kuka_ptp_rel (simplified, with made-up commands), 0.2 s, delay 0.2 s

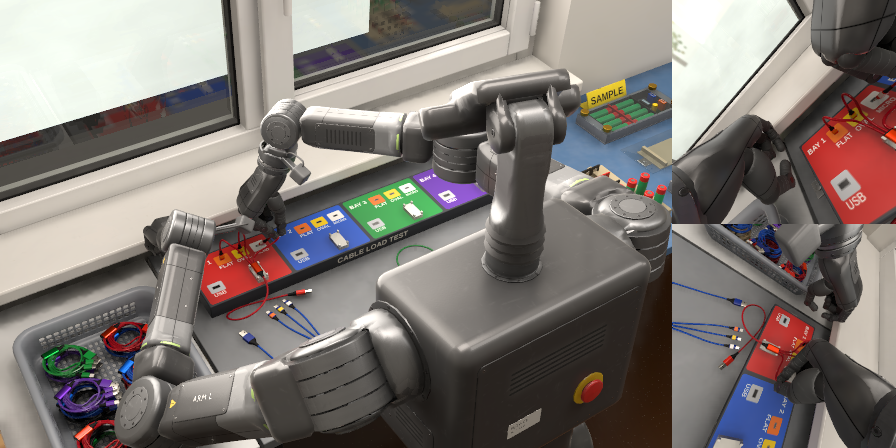R joints 86 1 -87 45 93 -73 -37, 580 23 89, -7 -34 -94, 17 92 -35, 0, tips 16 41 125, 16 53 126, 6 44 66, -10 41 59, -22 41 54. L joints 47 31 -41 90 23 -65 28, 624 202 66, 17 6 -98, -98 15 -16, 5, tips 17 -32 106, 18 -62 108, 6 -44 74, -10 -40 66, -21 -39 60. Torso joints 244. Base. Camera -482 551 1160, 64 -39 -67, -52 -85 0

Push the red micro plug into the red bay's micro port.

R: PTP_REL {A1 -0.19, A2 -0.42, A3 0.07, A4 -1.01, A5 -0.01, A6 0.07, A7 -0.64}
R: GRIP(0.2)
